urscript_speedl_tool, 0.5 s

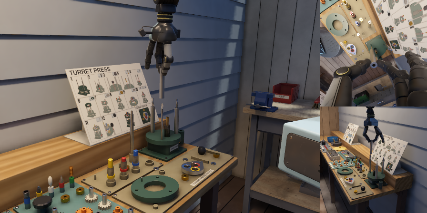R 11 116 1103, -3 100 7, -37 -7 93, 12, tips 0 -19 175, 30 95 176, 0 16 178, -30 95 176. Camera 488, 0 24 97, 100 -2 0

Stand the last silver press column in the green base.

speedl(in_tool([-0.006, 0.000, 0.018, 0.00, 0.00, -0.02]), a=5)
rq_move(255)
set_thumb([0.000, 0.000, 0.000])
set_index([0.000, 0.000, 0.000])
set_middle([0.000, 0.000, 0.000])
set_ring([0.000, 0.000, 0.000])
